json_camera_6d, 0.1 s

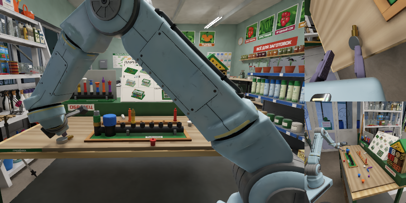R -329 116 594, -21 52 83, 78 60 -17, 48. Base. Camera 288, 0 -98 -18
{"arm": {"position": [-0.329, 0.116, 0.594], "rotation": [0.583, -0.612, 0.534, 0.783, 0.597, -0.172], "gripper": 0.048}, "base": [0.000, 0.000, 0.000]}

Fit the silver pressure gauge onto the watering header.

{"arm": {"position": [-0.333, 0.114, 0.594], "rotation": [0.777, -0.416, 0.473, 0.595, 0.731, -0.334], "gripper": 0.048}, "base": [0.000, 0.000, 0.000]}
